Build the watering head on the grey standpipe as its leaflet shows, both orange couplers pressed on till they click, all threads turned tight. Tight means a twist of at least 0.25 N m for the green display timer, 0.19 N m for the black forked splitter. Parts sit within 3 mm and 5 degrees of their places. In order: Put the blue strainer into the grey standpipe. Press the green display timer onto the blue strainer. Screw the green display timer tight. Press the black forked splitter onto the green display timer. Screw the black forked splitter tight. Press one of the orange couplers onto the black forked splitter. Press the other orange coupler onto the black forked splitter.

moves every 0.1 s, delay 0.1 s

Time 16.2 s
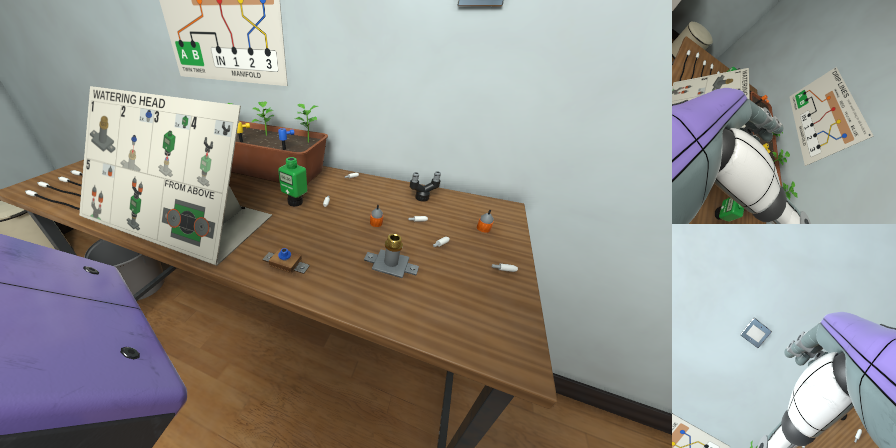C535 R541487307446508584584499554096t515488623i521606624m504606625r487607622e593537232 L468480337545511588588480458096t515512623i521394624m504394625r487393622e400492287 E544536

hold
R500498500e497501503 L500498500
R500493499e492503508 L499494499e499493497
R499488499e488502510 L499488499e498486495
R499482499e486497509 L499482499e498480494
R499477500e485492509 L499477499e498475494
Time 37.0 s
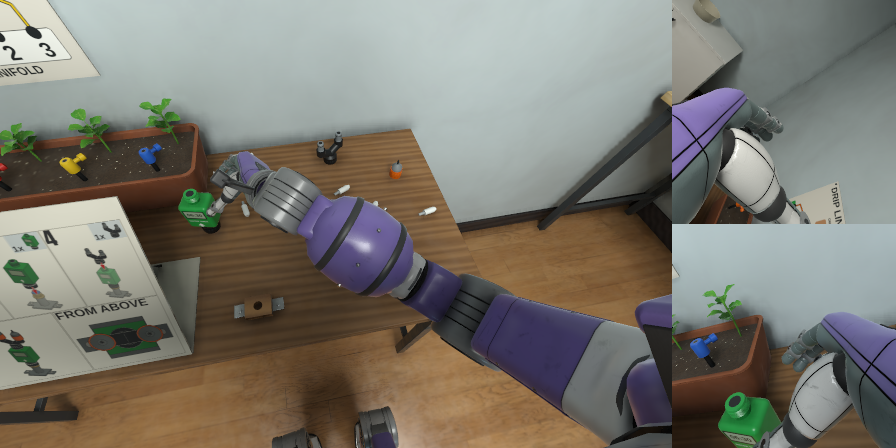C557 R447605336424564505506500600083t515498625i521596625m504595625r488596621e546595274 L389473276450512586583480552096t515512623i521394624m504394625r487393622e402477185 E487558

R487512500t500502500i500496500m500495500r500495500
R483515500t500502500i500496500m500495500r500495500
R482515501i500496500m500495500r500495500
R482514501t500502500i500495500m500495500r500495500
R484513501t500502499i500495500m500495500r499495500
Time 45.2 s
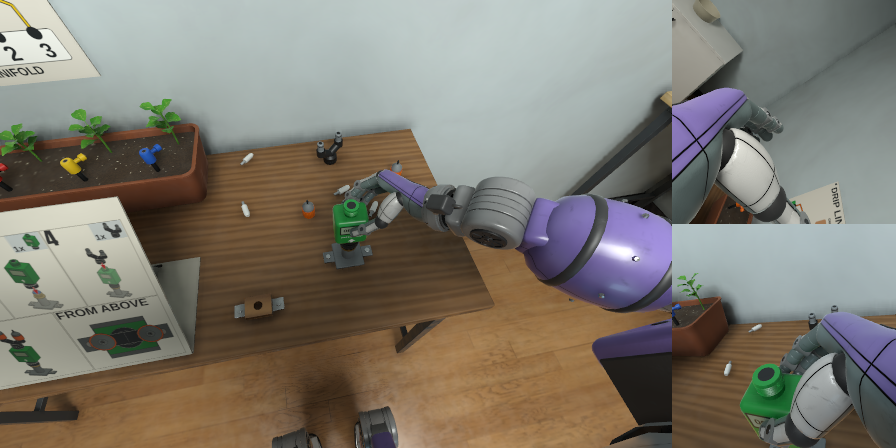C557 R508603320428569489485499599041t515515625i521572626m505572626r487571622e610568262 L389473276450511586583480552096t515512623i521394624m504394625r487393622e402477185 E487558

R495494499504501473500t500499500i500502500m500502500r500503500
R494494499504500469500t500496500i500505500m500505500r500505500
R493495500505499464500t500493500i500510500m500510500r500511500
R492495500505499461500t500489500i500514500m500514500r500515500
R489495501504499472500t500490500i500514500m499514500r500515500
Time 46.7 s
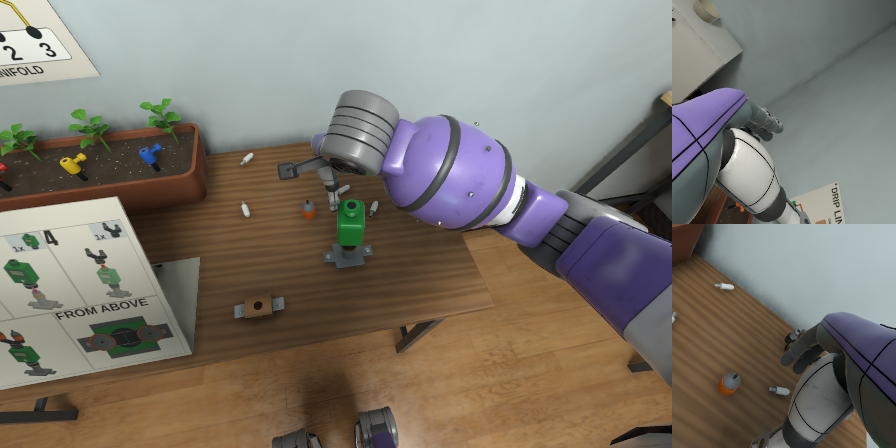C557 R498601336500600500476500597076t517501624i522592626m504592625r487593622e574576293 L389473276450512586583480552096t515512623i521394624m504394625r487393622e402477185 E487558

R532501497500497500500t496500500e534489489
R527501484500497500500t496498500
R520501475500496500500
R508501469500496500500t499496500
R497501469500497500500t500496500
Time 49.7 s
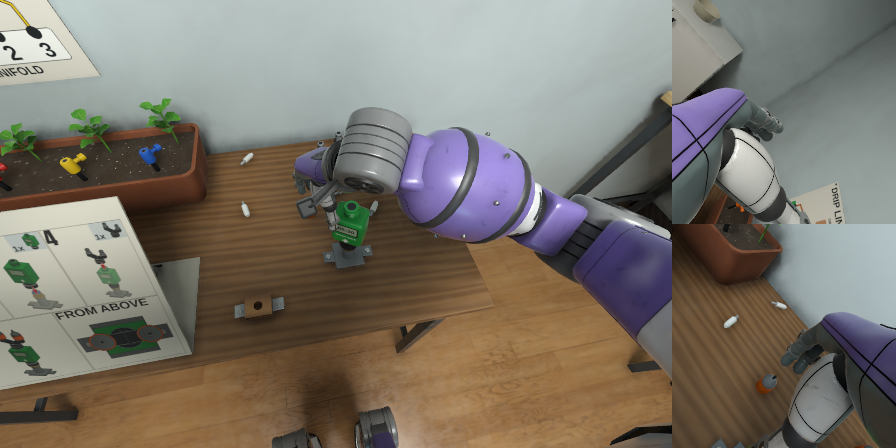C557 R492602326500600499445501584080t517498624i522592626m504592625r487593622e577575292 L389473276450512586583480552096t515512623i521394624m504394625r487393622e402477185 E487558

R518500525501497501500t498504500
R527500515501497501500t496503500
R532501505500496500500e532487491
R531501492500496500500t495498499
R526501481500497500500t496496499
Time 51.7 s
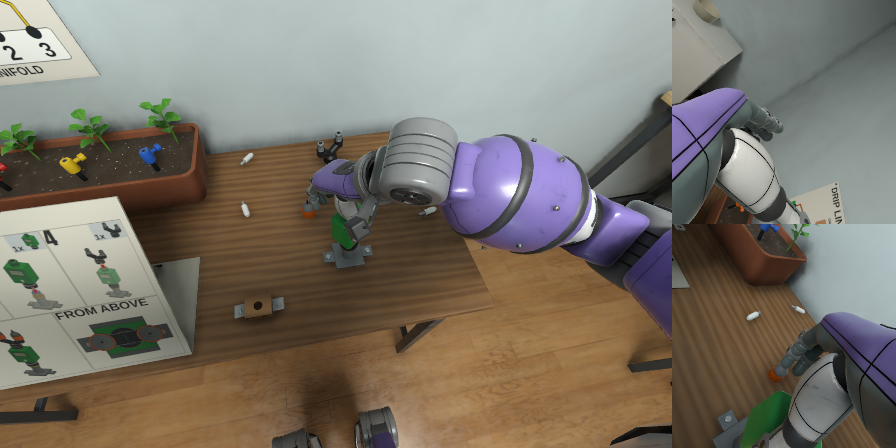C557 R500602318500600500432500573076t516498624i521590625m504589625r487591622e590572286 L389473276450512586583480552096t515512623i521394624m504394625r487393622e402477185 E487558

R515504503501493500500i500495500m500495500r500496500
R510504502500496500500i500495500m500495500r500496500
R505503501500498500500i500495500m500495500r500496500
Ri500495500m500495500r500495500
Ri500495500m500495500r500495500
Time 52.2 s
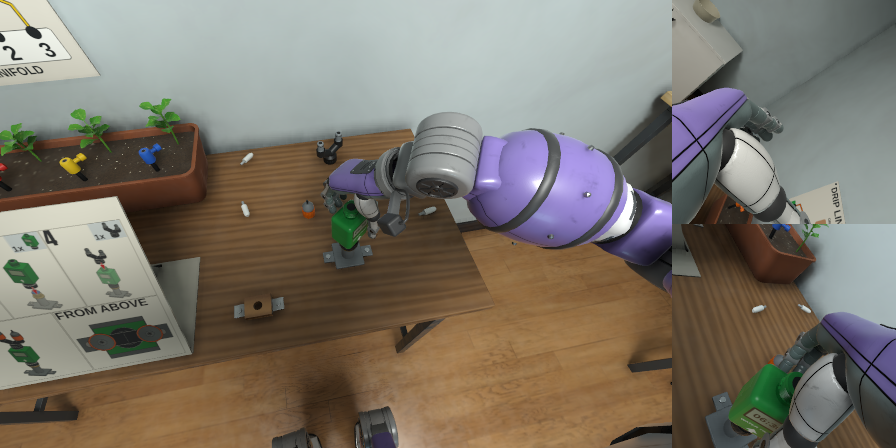C557 R507603320500600500424500565067t515499624i521581625m504581625r487584622e597568284 L389473276450511586583480552096t515512623i521394624m504394625r487393622e402477185 E487558

Ri500495500m500495500r500495500
Ri500495500m500496500r500495500
Ri500495500m500496500r500495500
Ri500498500m500495500r500494500
Rt500508501i500497500m500499500r500493500
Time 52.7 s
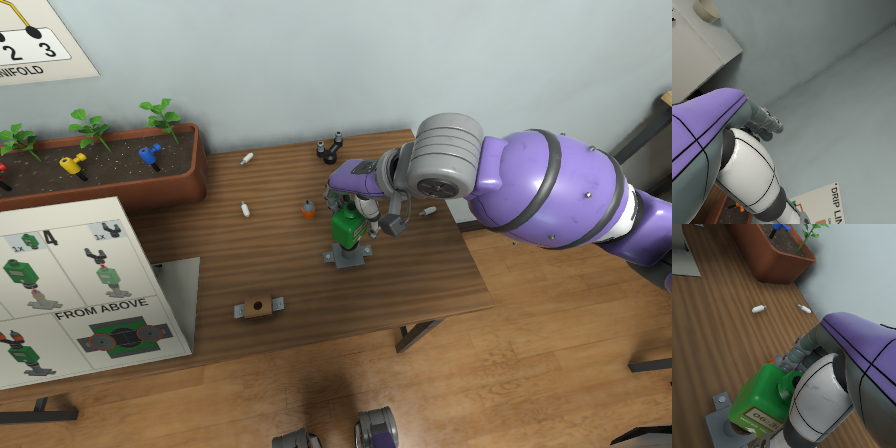C557 R507603320500600500424500565061t515499624i521574625m504574625r487576622e597568284 L389473276450512586583480552096t515512623i521394624m504394625r487393622e402477185 E487558

R500500499500506500500t501520501i500491498m500496499
R500500499500513500500t501533498i500484496m500493497r500494498
R501500499500518500500t502533495i499482495m500491497r501493498e492508500
R501500499500518500500t502527494i499480495m500489497
R501500499500519500500t502532491i499473493m501482497
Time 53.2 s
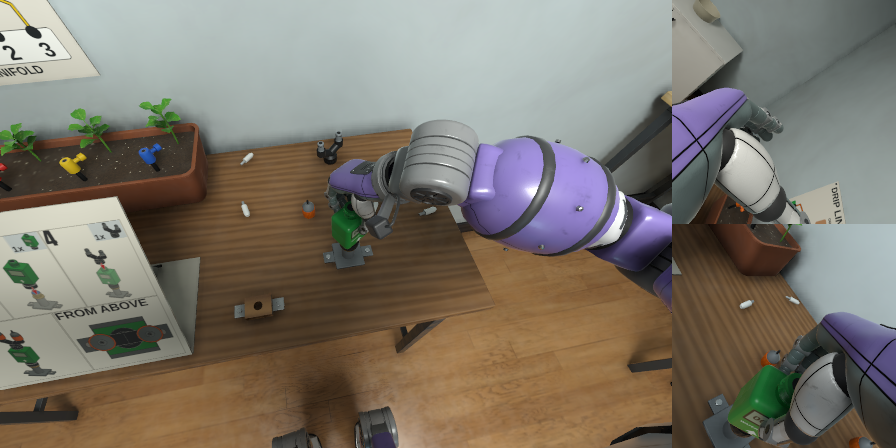C557 R507603320500600500435500576041t516516625i521571625m504572624r487572622e595570283 L389473276450512586583480552096t515512623i521394624m504394625r487393622e402477185 E487558

R501500499500519500500
R501500498500519500500
R501500497499518499500t502534490r500495499
R501501497499518499500
R501501497499519500500
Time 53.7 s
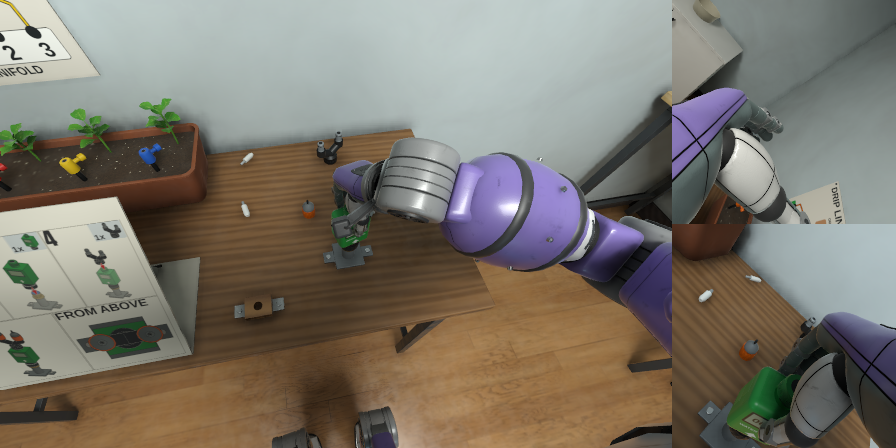C557 R507603320500600501460499592040t515514625i521568626m504569626r488571622e588576283 L389473276450512586583480552096t515512623i521394624m504394625r487393622e402477185 E487558

R501500497499519500500
R501500497499519499500t506535491i499477492
R501500497499514499500
hold
Rt510536490m499484494
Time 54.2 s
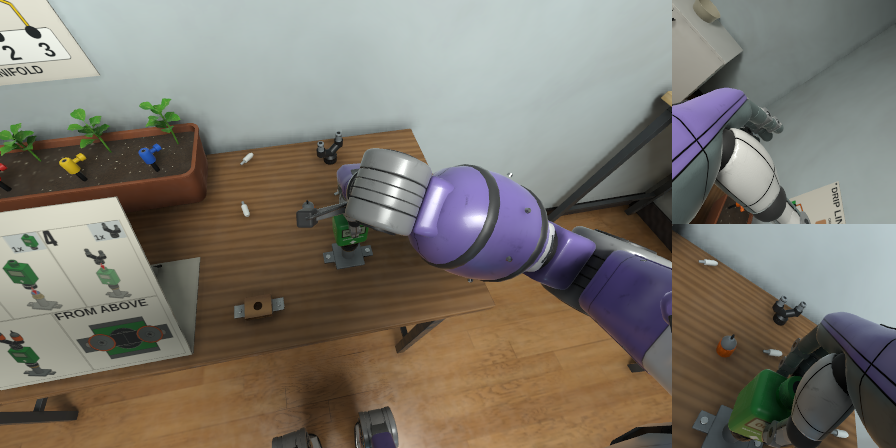C557 R507603320500600501491499600040t512513624i522567626m505570626r488572622e579581283 L389473276450512586583480552096t515512623i521394624m504394625r487393622e402477184 E487558

hold
Rt509531493i498481494m500486495r500494499
R501501497t503513499i499492498m501494499r500498500
R501502497t499500500i501500500m501500500r500501500
R501500497t500499500i500501500m500501500r500501500
R501497497t500498500i500501500m500501500r500502500e499497504
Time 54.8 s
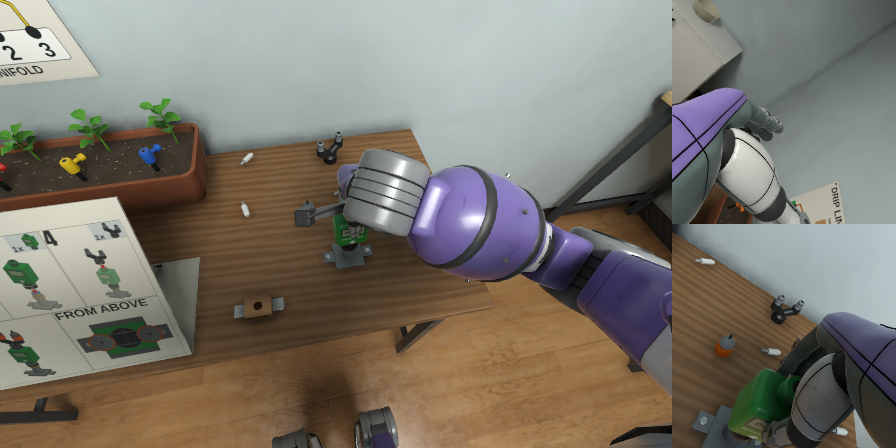C557 R507603320500600501493499600042t512513624i522568626m505571627r487573622e579582284 L389473276450512586583480552096t515512623i521394624m504394625r487393622e402477185 E487558

R501490498t500498500i500501500m500501500r500502500
R501483499t500496499i500503499m500503499r500503499
R499478505499499500500t502495500i499512499m499510498r500508499
R498478513499498500500t503492500i499519498m499515498r500513499
R497481526500497500500t503492500i499516499m499514499r500512500
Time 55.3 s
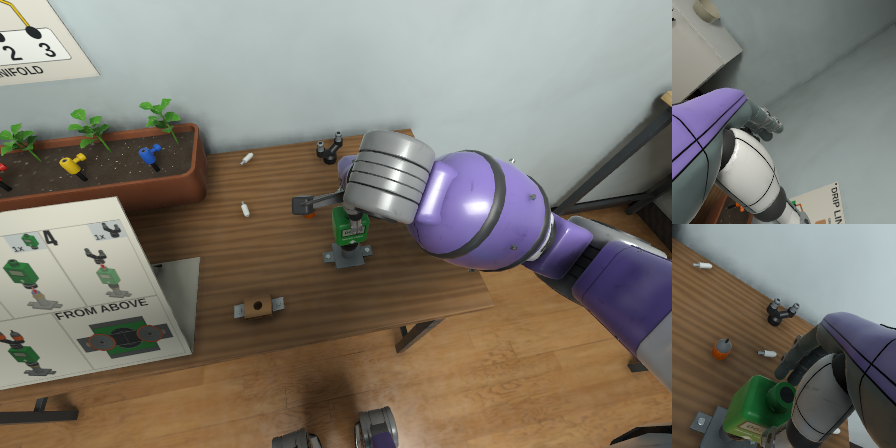C557 R507597321500600500493500600052t512509624i522575626m505577626r487579622e577580287 L389473276450511586583480552096t515512623i521394624m504394625r487393622e402477185 E487558

R495485538500495500500t502496500i499508500m500507500r500507500
R494494548500493500500t501500500m500502500
R492502554500492500500
R491511554501492500500t500502500i500499500e494489512
R490519554501492501500
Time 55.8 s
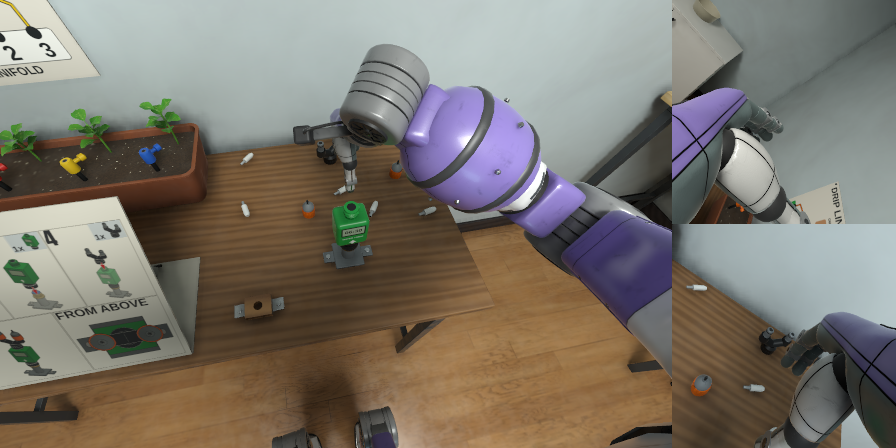C557 R504592341501600499483501599072t515503624i521590625m504590625r487590622e574574295 L389473276450512586583480552096t515512623i521394624m504394625r487393622e402477185 E487558

R491524553501492501500
R491527554501492500500
R491528554501492500500
R492529553501492501500
R494526546502493501500
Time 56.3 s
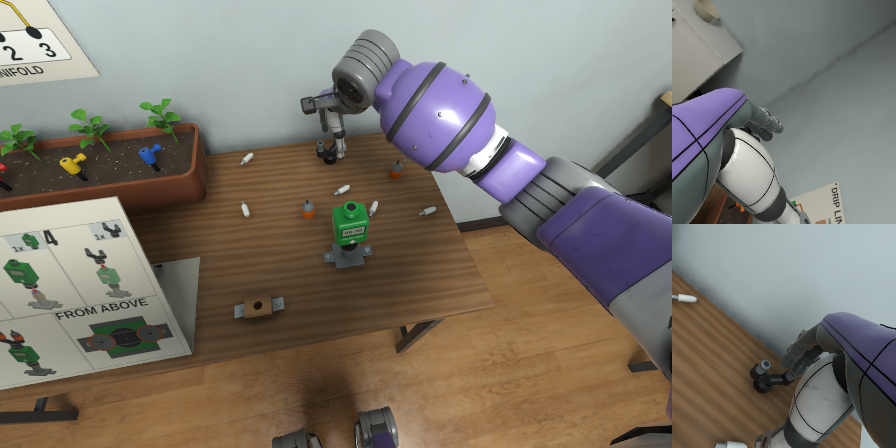C557 R499604369501600498469502595071t515504624i521590625m504590625r487590622e565570301 L389473276450512586583480552096t515512623i521394624m504394625r487393622e402477185 E487558

R496523540502494500500
R497517530502495500500
R498511519
R500506509501499500500
hold
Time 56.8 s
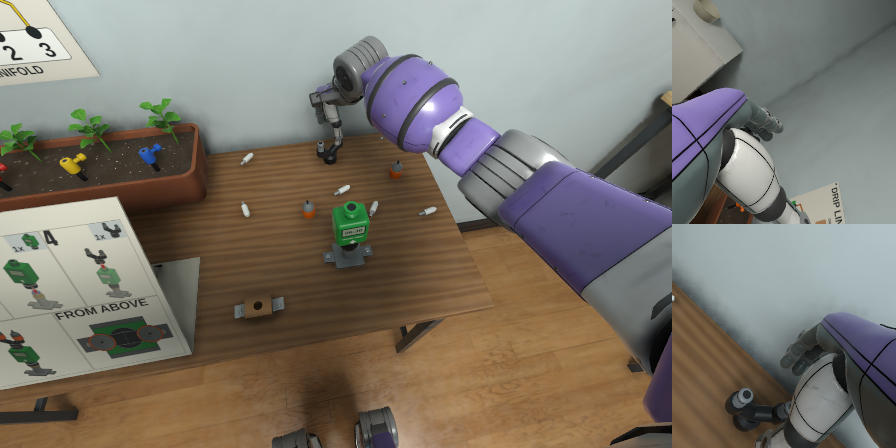C557 R497614388501600499459501591071t515504624i521590625m504590625r487590622e552565306 L389473276450512586583480552096t515512623i521394624m504394625r487393622e402477185 E487558

hold
R500504500t500503500i500498500m500498500r500499500
R500509500t500506500i500495500m500495500r500495500
R500516500i500495500
R500522500t500505500i500495500m500495500r500495500
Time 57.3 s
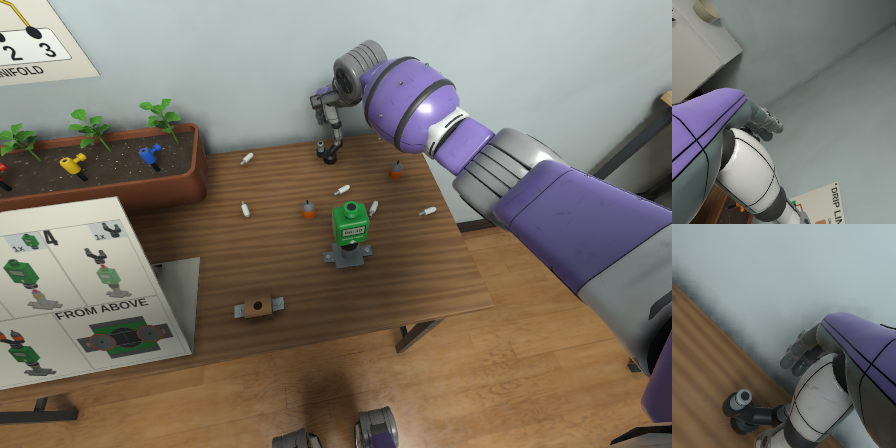C557 R497616389501600500459500591066t515506624i521587625m504588625r487589622e551565306 L389473276450512586583480552096t515512623i521394624m504394625r487393622e402477185 E487558

R500525499501500501500t500505500i500495500m500495500r500495500
R500524499t500505500i500495500m500495500r500495500
R500522500t500504500i500495500m500495500r500495500
R500519500t500504500i500495500m500495500r500495500
R500517500t500504500i500495500m500495500r500495500
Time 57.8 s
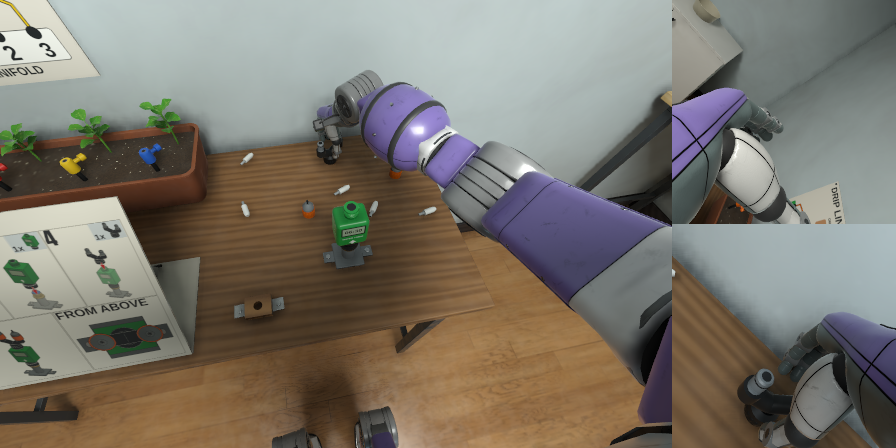C557 R497628388500600500459500591051t515514624i521580625m504580625r487581622e547568304 L389473276450512586583480552096t515512623i521394624m504394625r487393622e402477185 E487558

R500515500t500504500i500495500m500495500r500495500
R499511500t500504500i500495500m500495500r500495500
R500507500t500504500i500495500m500495500r500495500
Rt500504500i500495500m500495500r500495500
Rt500504500i500495500m500495500r500495500
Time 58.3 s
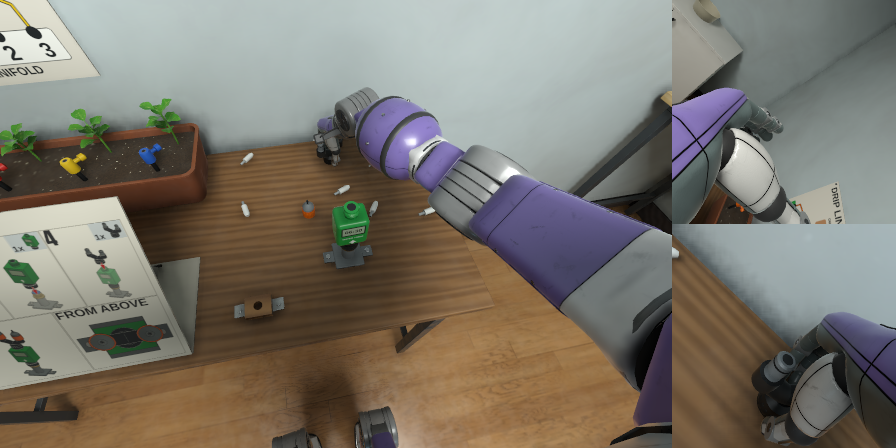C557 R497635388500600500459499591037t515520624i521572625m504572625r487573622e544569304 L389473276450512586583480552096t515512623i521394624m504394625r487393622e402477185 E487558

Rt500504500i500495500m500495500r500494500
Rt500501500i501500500m500495500r500494500
Rt500499500m500495500r500494500
Rt500502500i500498500m499500500
Rt501510498i499493499m500499499r500497500
